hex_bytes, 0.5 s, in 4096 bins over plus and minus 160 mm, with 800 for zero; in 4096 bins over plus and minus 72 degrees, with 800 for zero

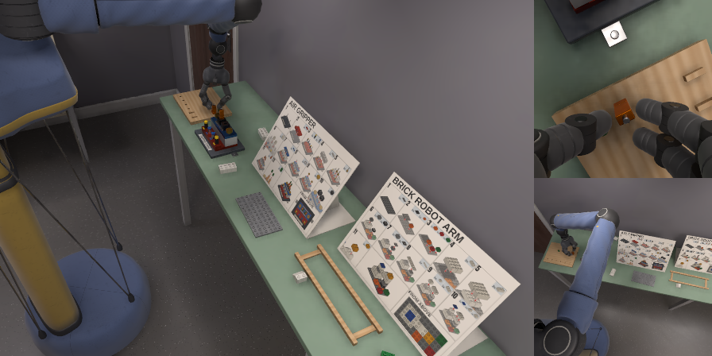R -198 945 1603, -10 99 -4, -99 -9 5, 20, tips 0 -22 176, 15 21 178, -15 21 178. Base. Camera 1004, 2 65 76, 100 -4 0

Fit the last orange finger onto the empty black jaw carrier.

800800800800800800F1A80084980980079C80380078A800800800800
